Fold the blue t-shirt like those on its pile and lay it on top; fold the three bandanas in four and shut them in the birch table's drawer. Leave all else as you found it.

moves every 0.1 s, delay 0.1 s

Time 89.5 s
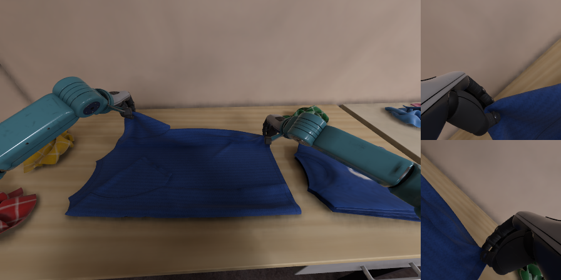C540 R558601372498594534496466594000t518543622i521557625m504556625e607568277 L430579374499594534504534406000t515457621i519443625m504444623e392562276 E500540

R507500507500502500500 L507500516501502500500 B490495510
R506500507500502500500 L506501514501502500500e509496508 B491495508
R506500505 L506499512 B492496507
R505500504500501500500 L505499510500501500500 B493497506
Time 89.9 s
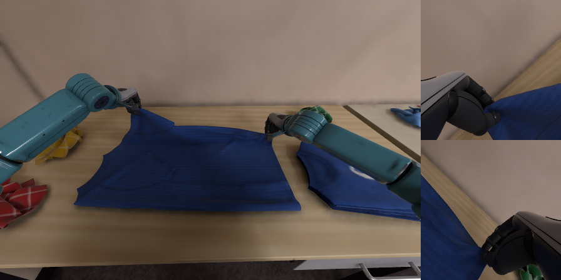C540 R560601375499594534498466594000t518543622i521557625m504556625e606567277 L433579380500594535502535406000t515457621i519443625m504444623e396561280 E500540

R503501503500502500500 L503501508500501500500 B494498505
R502500503 L503500506500501500500 B496498504
R502500502 L502500503 B498498502
L501500502
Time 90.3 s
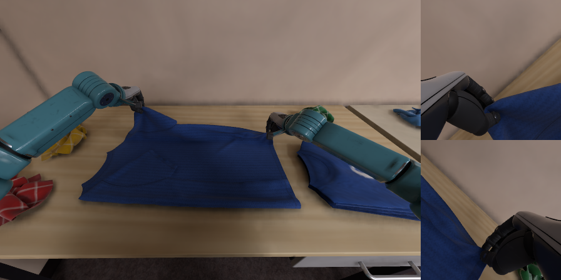C540 R562601376500594534500466594000t518543622i521557625m504556625e606567278 L434579383500594534500534406000t515457621i519443625m504444623e398560282 E500540

hold
hold
hold
hold
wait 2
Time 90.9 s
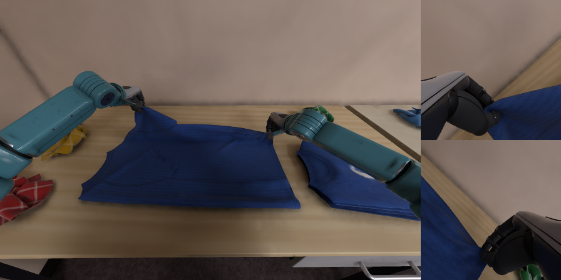C540 R562601376500594534500466594000t518543622i521557625m504556625e606567278 L435579383500594534500534406000t515457621i519443625m504444623e399560282 E500540

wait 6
R500500498 L500501495501499500500
R500501496 L500502490502497500500
R499501494 L499503483504495500500
R499501493 L499503479505495501500
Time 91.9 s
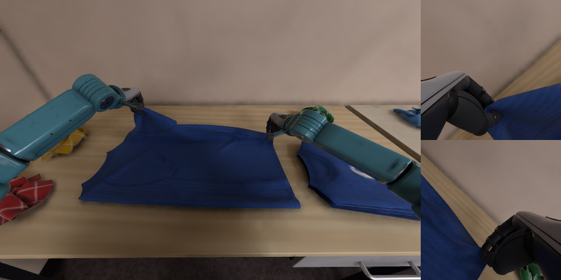C540 R562601374500594534500466594000t518543622i521557625m504556625e607568277 L434580379499593537504537407000t515457621i519443625m504444623e396562279 E500540

R499501492 L498503477505494501500
R499501491 L499503477505494500500
R499502491 L499505477505494500500
R499503492 L499507478505494501500
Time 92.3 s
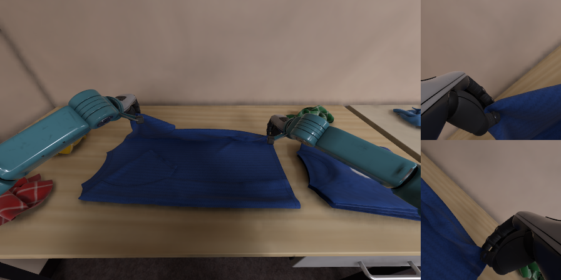C540 R561602371500594534500466594000t518543622i521557625m504556625e609568275 L434581370494589544511545411000t515457621i519443625m504444623e391566273 E500540

R500503493 L500511480505493501500
R500503493 L500514481504493501500
R500504493 L500515481504493501500e496509491
R499504492 L500514481505493502500
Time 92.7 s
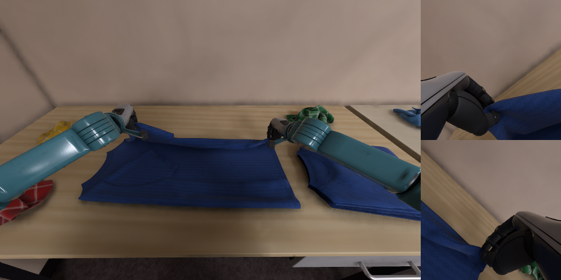C540 R561603368500594534500466594000t518543622i521557625m504556625e610569273 L433586361489586550519551416000t515457621i519443625m504444623e389571269 E500540

R500504492 L500514481505493502500
R500504493 L501515481505493502500
R500504494 L500515483505494501500
R499505494 L501517485504494501500
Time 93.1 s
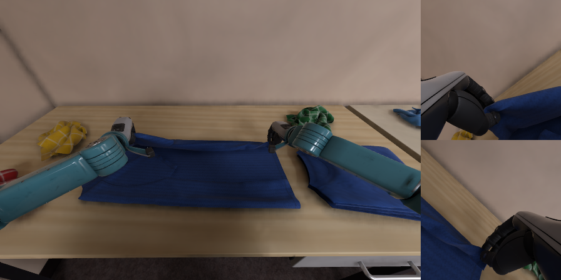C540 R561605365500594534500466594000t518543622i521557625m504556625e612570272 L433592353481581555527558423000t515457621i519443625m504444623e389576266 E500540

R499506494 L500519486503494502500
R500507494 L501519486503494502500
R501507494 L500519486503495502500
R500506494 L500519487504495501500e504510495
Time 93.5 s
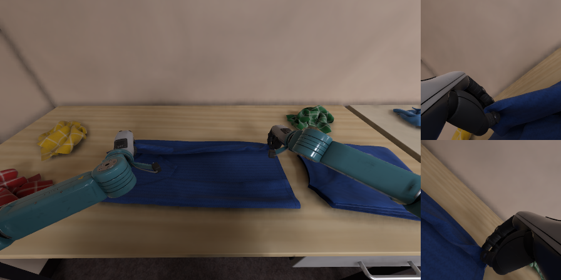C540 R561607362500594534500466594000t518543622i521557625m504556625e613571270 L433599348475578557530562428000t515457621i519443625m504444623e390582263 E500540

R499506494 L500519487504494501500e505510496
R500506495 L500519487503494502500
R500506496 L501516489502496502500
R500504497 L501511492502497501500
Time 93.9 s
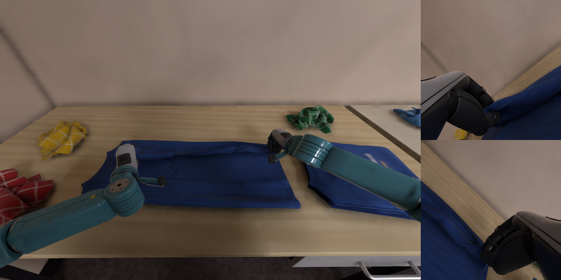C540 R561610360500594534500466594000t518543622i521557625m504556625e613572269 L433607343469575559534566433000t515457621i519443625m504444623e392586261 E500540

R499502498 L500505496
hold
hold
hold
hold
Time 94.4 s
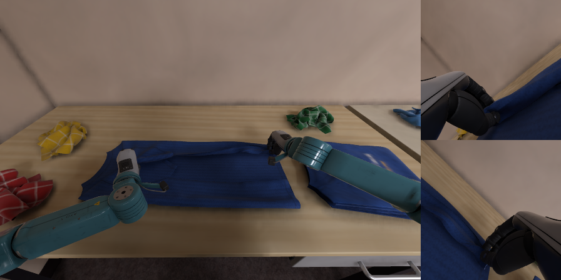C540 R561610360500594534500466594000t518543622i521557625m504556625e613572269 L433608342468574559535567435000t515457621i519443625m504444623e393587261 E500540

R500500499 L500500499
Rt500517493i499485494m500493497 L500501497t503483493i501516494
R501500498t500513495i499487495m500495498 L500501495t503485494i501514495m501504499
R501499497t499511496i499489496 L501500495t502486495i501513495m500503499
R500498497t499506497i499493497m500498498 L502498495t501492497i501508497m500500499
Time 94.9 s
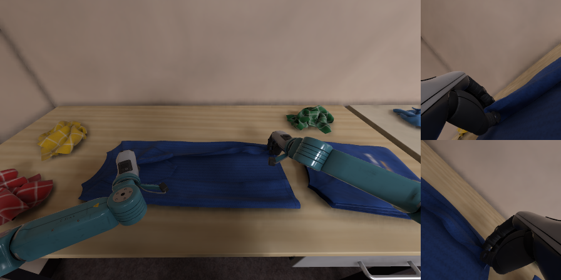C540 R561610359500594534500466594000t518543622i522556625m504556625e614572268 L433608340468574559535567435000t516457622i520443625m504444624e392588260 E500540

R500497497t498498500i499498499m500501499 L503496496t500501500i501502499m500498500
R500497497t498487502i500508500m500509500 L502495496t499514502i500492500m500490501
R500497497t498479502i500516500m500514501 L502495496t499522502i500484500m500485501
R500497496t498479502i500517501m500515501 L502496495t499523502i500483500m500485501
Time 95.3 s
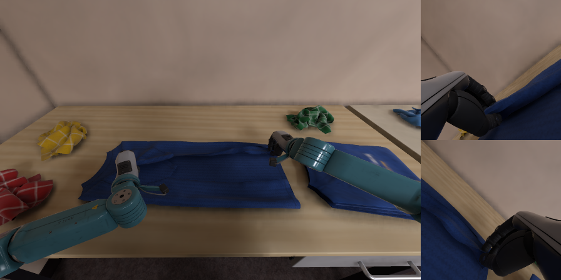C540 R561609358500594534500466594016t516532624i521563625m504564625e615572268 L434606338468574559535567435018t515468624i521436625m504435625e392588260 E500540

R500498495t499488501i500510501m500509501 L503497495t500512501i500491501m500492501
R500498495t500496500i500503500 L503498495499500500500t500503500i500498500
R500498496 L502497496
R500496498499500500500t500501500 L501496498497500499500t500498500m500501500
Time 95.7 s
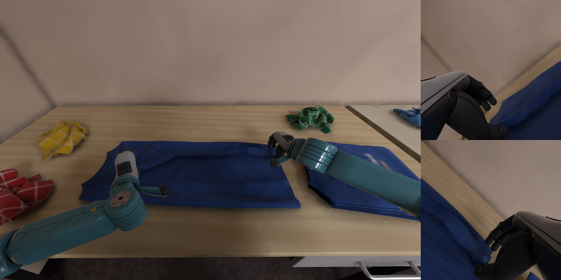C540 R561608356500594534500466594037t515521624i521572625m504573626e616571267 L435605336469575559535566434038t515480624i521428625m504427626e393588260 E500540

R500494499498500500500 L501494499495501498500
R500493500498500500500 L500493500495502497500
R500493500498500500500 L500494500495502497500
R500493501498499500500 L500494500494501497500
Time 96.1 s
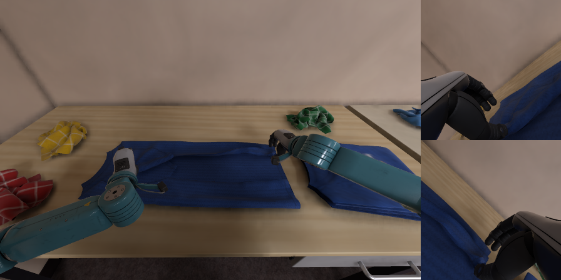C540 R561606355500595531500469595036t515521625i521572625m504573626e616570267 L435603336472580554536560429036t515479625i521428625m504428626e391586260 E500540

R500493501498499500500 L501494500494501497500
R500494500498500500500 L501494500495502497500e496492504
R500494500498501500500 L500494500495502497500
R500494500498500500500 L500495500496501498500
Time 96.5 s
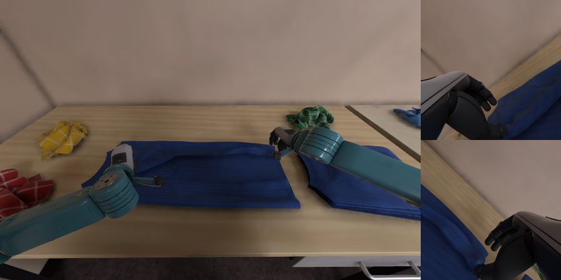C540 R561603355500596529500471596036t515521625i521572625m504573626e616568268 L436601336477585548537553423036t515479625i521428625m504428626e390583262 E500540

R500496500 L500496500497501499500
hold
L500499501
hold
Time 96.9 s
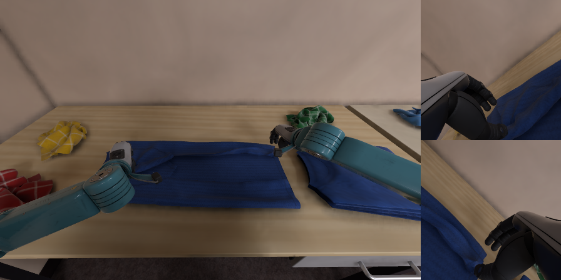C540 R561602355499596528499472596036t515521625i521572625m504573626e616567269 L436600336478586546536550422036t515479625i521428625m504428626e390582262 E500540

L500500500
hold
R498500503 L501500503499500499500
R494500509 L502501510498500499500
R488500516 L504501518497500498500
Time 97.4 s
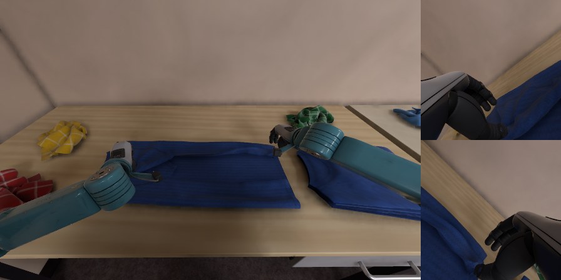C540 R559602358499596528499472596036t515521625i521572625m504573626e614568270 L436600338479587544537549421036t515479625i521428625m504428626e391582263 E500540

R482501522 L506501526496500498500
R479501526 L508501531495500498500
R478501527 L508502532495500498500
R479502526 L507503531495500497500e516495518
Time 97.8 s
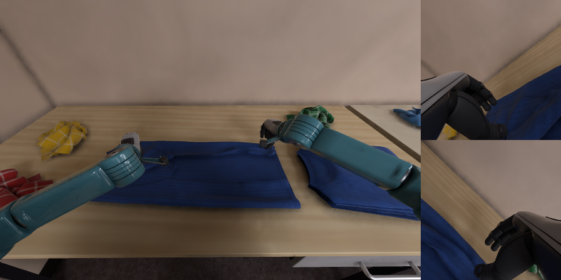C540 R550602368500596527499473596036t515521625i521572625m504573626e604569279 L440601351482591537539541418036t515479625i521428625m504428626e398582270 E500540

R479504525 L507505530496500497500e516494516
R482507521 L505508525497500498500e514497512
R486510515 L502512517
R492508509 L500510510
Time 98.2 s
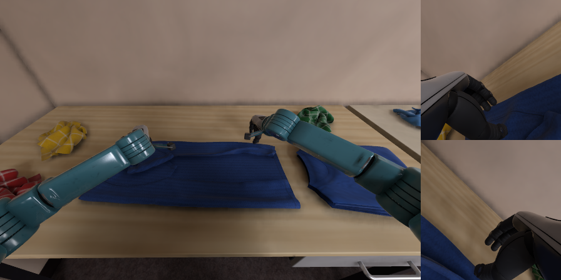C540 R544605376500596527499473596036t515521625i521572625m504573626e594569285 L441604359484593533540537416036t515479625i521428625m504428626e403581275 E500540

R496504504 L500505504
hold
hold
hold
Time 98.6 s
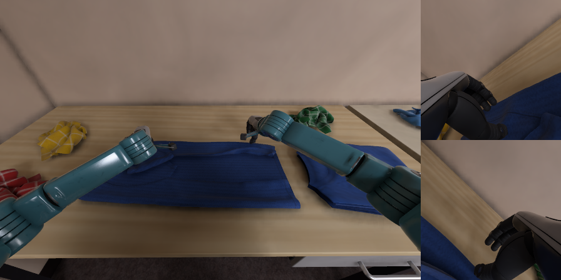C540 R543606377499596528499472596036t515521625i521572625m504573626e593570285 L441605360484593534540537416036t515479625i521428625m504428626e404582276 E500540

R501502499 L500502500
R501505499 L500505500
R500509499 L500508499
R500511499 L500509499
R500509496 L501508497
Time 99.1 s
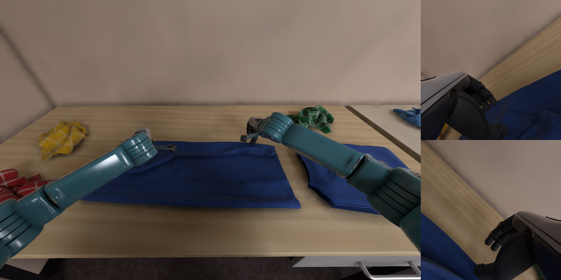C540 R543609376500596528499472596036t515521625i521572625m504573626e593571285 L441608360484593534540537416036t515479625i521428625m504428626e404583275 E500540

R500506494 L504506494
R500503491 L505503491
R500501489 L506501490
R500500487 L506500490
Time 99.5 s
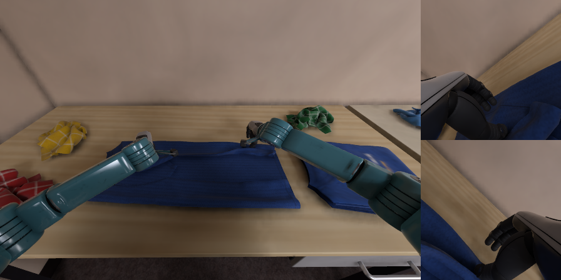C540 R543611373500596528499472596036t515521625i521572625m504573626e595573283 L443610357484593534540537416036t515478625i521428625m504428626e404584274 E500540

R500500487 L507500490
R500501488 L507501490
R500501489 L507501490
R500500488 L506500489
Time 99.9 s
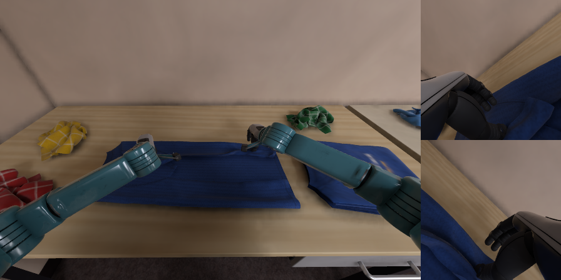C540 R543611368499596528499472596036t515521625i521572625m504573626e598573281 L446610353484593534540537416036t515478625i521428625m504428626e404586273 E500540

R500500487 L506500489
R500501488 L506500490
R500501488 L507501490
R500500488 L507501490e500500501
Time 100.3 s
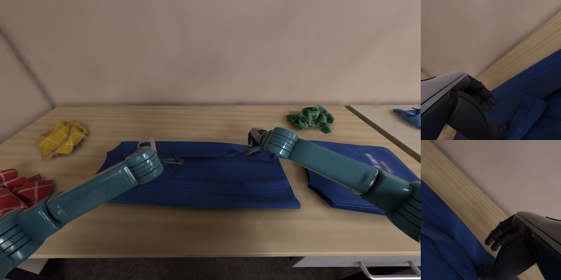C540 R543611363499596528499472596036t515522625i521572625m504573626e601574279 L449610348484593534540537416036t515478625i521428625m504428626e405587272 E500540

R500500488 L507500490
R500500488 L506500490
R500501488t500499500 L506501489t500501500
R500501488 L506500489
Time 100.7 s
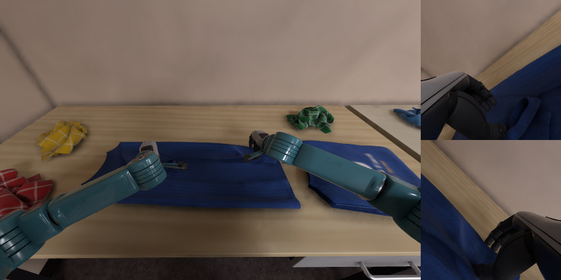C540 R543611358499596528499472596036t515522625i521572625m504573626e603575277 L451610344484593534540537416035t515478625i521428625m504428626e405587272 E500540

R501500488 L507499490
R500496490 L506497492
R500493493 L504494494
R500490495 L503491495
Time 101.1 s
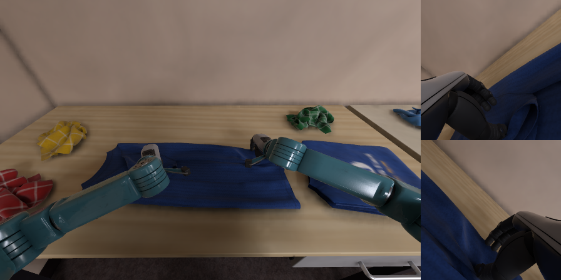C540 R543610354499596528499472596036t515522624i521572625m504573626e605574275 L453609341484593534540537416036t515479624i521428625m504428626e406588272 E500540

R500489495 L503490495
R500489494 L503489495
R500489495 L503490495
R500491496 L502492496
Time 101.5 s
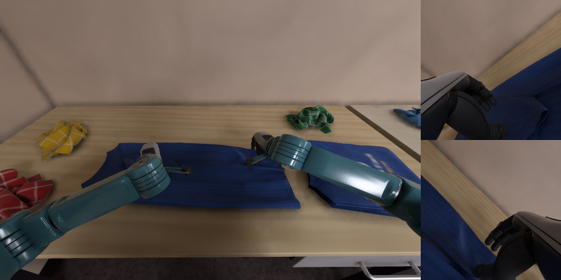C540 R543605351499596528499472596036t515521624i521572625m504573626e606572275 L455604338484593534540537416036t515479624i521428625m504428626e407588273 E500540

R500494497 L501495498
L501497499
hold
L500500500
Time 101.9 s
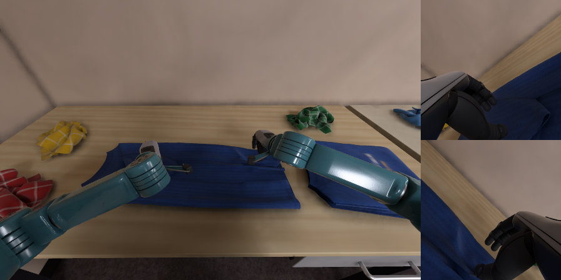C540 R543604350499596528499472596036t515521624i521572625m504573626e607572275 L455603337484593534540537416036t515479624i521428625m504428626e407587274 E500540

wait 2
R500497500 L500498500
R500490499e499490499 L500491499e508505491
R500481499e499479497 L500482499501500500500e515505483
R500474499501500500500e498471496 L500475499e519501481
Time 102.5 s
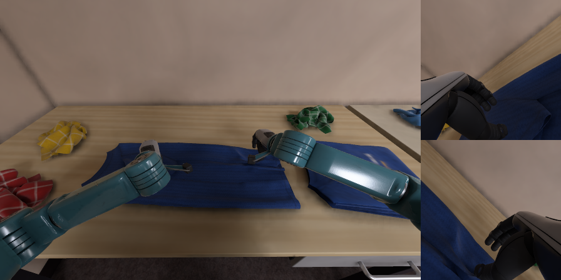C540 R543602351500596528499472596036t515521624i521572625m504573626e607571276 L455602339484593534540538416036t515479624i521428625m504428626e410592272 E500540

R500472499e498469497 L500471499e521497483
R500476500e498471497 L500475500e518493485
R500478500e497473496 L500478500e515490487
R500480500e497475496 L500481500e513488487
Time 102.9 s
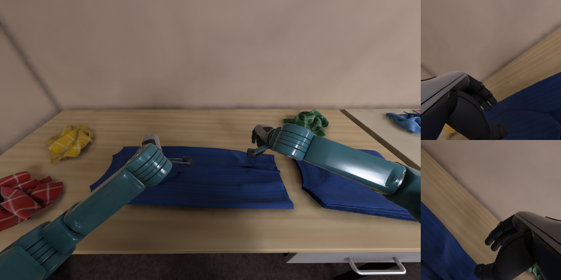C540 R543601356500596528499472596036t515521624i521572625m504573626e606568279 L455600343484593534540538416036t515479624i521428625m504428626e418598270 E500540

R500479501e497475496 L501480500e515488487
R500481500e497475496 L500480500e516489486
R500482500e497475497 L500481501e519490485
R500486500e497477496 L500486501e520491483
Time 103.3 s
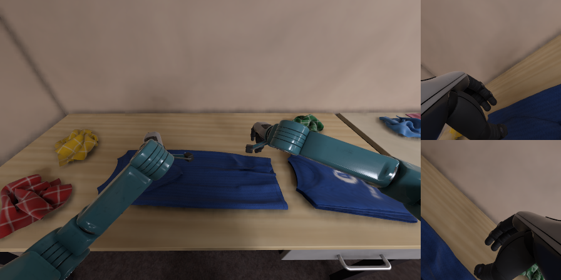C540 R543602360500596528499472596036t515521624i521572625m504573626e605566281 L455601347484593534540538416036t515479624i521428625m504428626e425602268 E500540

R500493501499500500500e497485498 Le520498484
Re498494499
R500502500 Le507504497
L499499501500500500500
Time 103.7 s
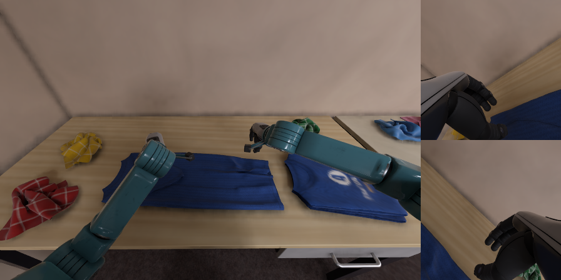C540 R543605362500596527499473596036t515521624i521572625m504573626e604567283 L455604349484593534540538416036t515479624i521428625m504428626e430607266 E500540

L500499500
hold
B500499501
B500495504
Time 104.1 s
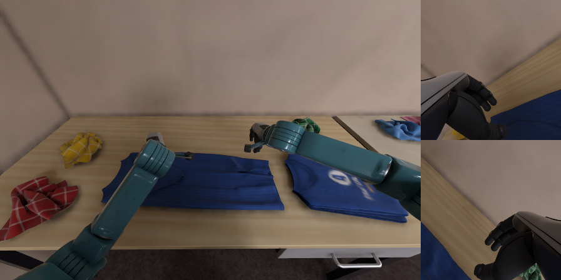C540 R543604362500596527499473596036t515521624i521572625m504573626e604567283 L455604349484593534540538416036t515479624i521428625m504428626e431607266 E500540

B499488509
B498480516
B497472522
B497465527
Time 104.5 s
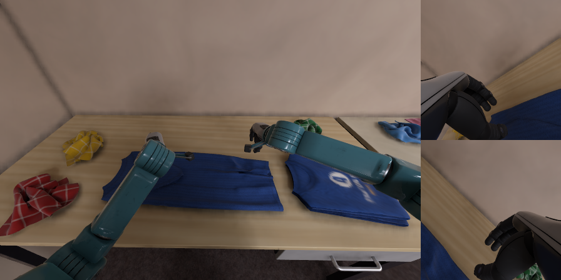C540 R543604362500596527499473596036t515521624i521572625m504573626e605567283 L455604349484593534540538416036t515479624i521428625m504428626e432607265 E500540

B497459532
B497453538
B497447542
B497442546
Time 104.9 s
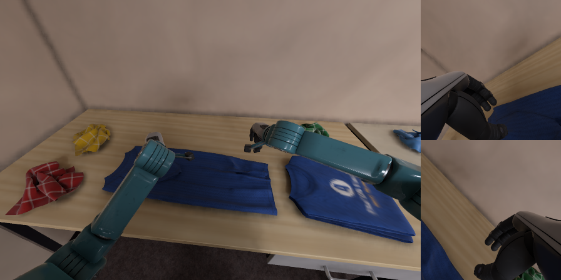C540 R543604362500596527499473596036t515521624i521572625m504573626e606567284 L455604349484593534540538416036t515479624i521428625m504428626e433607264 E500540

B496438549
B496435552
B496432554
B497430555
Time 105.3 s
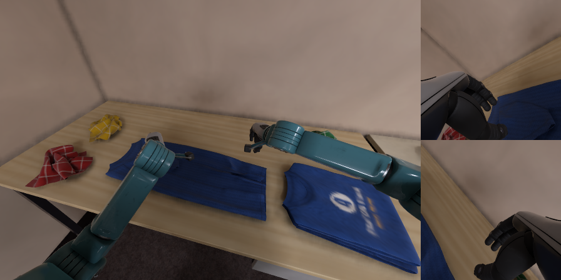C540 R543604362500596527499473596036t515521624i521572625m504573626e604567283 L455604349484593534540538416036t515479624i521428625m504428626e431607266 E500540

B497429556
B497429557
B496429556
B496431554
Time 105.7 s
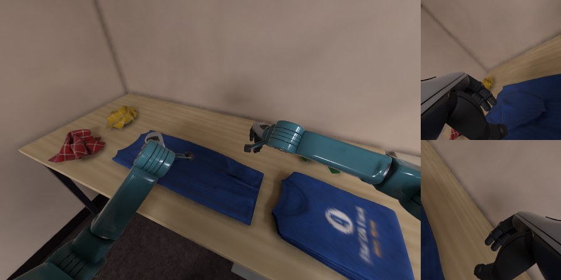C540 R543604362500596527499473596036t515521624i521572625m504573626e606567284 L455604349484593534540538416036t515479624i521428625m504428626e433607264 E500540

B496434552
B497437550
B497441548
B497445544
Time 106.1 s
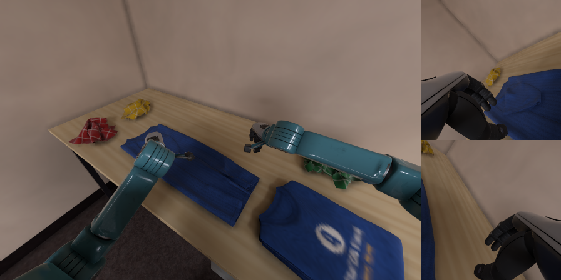C540 R543604362500596527499473596036t515521624i521572625m504573626e604567283 L455604349484593534540538416036t515479624i521428625m504428626e430607266 E500540

B496450539
B497457534
B497463529
B498470524
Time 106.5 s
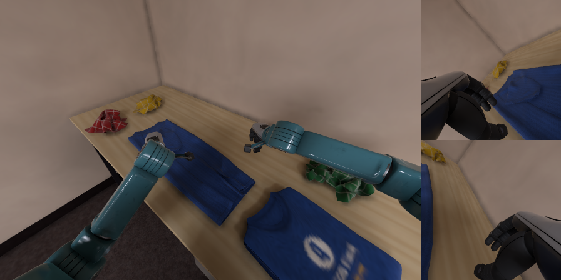C540 R543604362500596527499473596036t515521624i521572625m504573626e605567284 L455603349484593534540538416036t515479624i521428625m504428626e431607265 E500540

B498477519
B498485513
B499492506
hold
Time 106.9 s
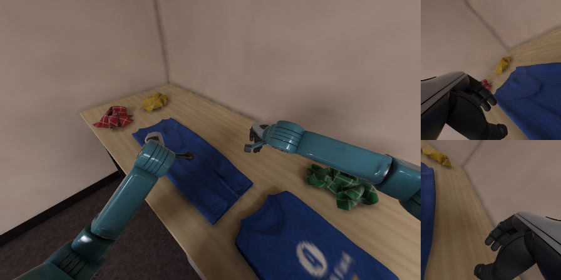C540 R543604362500596527499473596036t515521624i521572625m504573626e604567283 L455604349484593534540538416036t515479624i521428625m504428626e430607266 E500540

hold
hold
hold
hold
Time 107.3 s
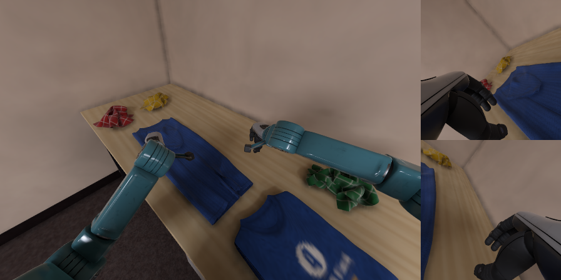C540 R543604362500596527499473596036t515521624i521572625m504573626e604567282 L455604349484593534540538416036t515479624i521428625m504428626e430607266 E500540

hold
R499501499499500501500
R497502498498500503500
R494505496497499505500
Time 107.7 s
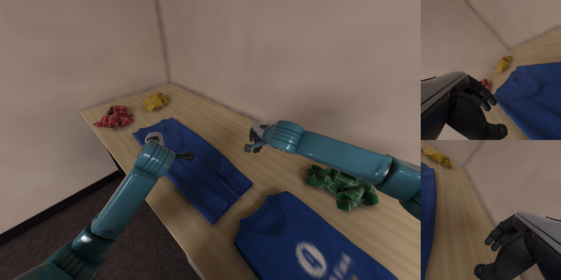C540 R542605361497597526500474597036t515521624i521572625m504573626e604567282 L455604349484593534540538416036t515479624i521428625m504428626e430607266 E500540

R490507494495499508500
R486508492493499511500e500500500
R482509490491499513500e500500500
R480509487489500516500e500501500
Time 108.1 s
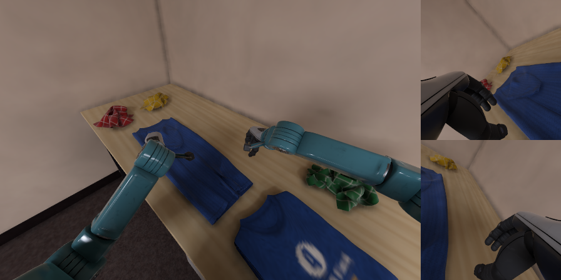C540 R535609357481597515502485599036t515521624i521572625m504573626e604567282 L455604349484593534540538416036t515479624i521428625m504428626e430607266 E500540

R476508485487500519500e500503499
R474506483485501522500e500503499
R471503482484502524500e500503498
R470500481482503527500e500504498
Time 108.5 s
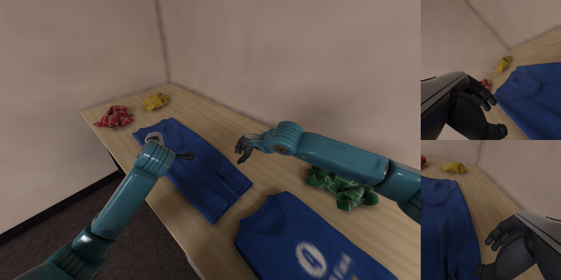C540 R523610349450587495505508600036t515521624i521572625m504573626e604569282 L455604349484593534540538416036t515479624i521428625m504428626e430607266 E500540

R468495481480504529500e500504498
R469489482479506531500e500505498
R470482485477508533500e500505498
R473477488475509534500e500505497
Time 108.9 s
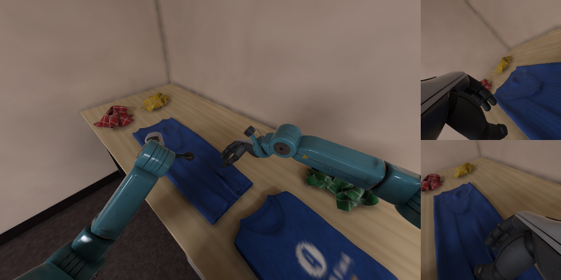C540 R510605342420557480504537593036t515521624i521572625m504573626e604571281 L455604349484593534540538416036t515479624i521428625m504428626e430607266 E500540

R476472494474511536500e500505498
R481468500472513537500e500505497
R488466506470515537500e500506497
R495465514468517537500e500506497
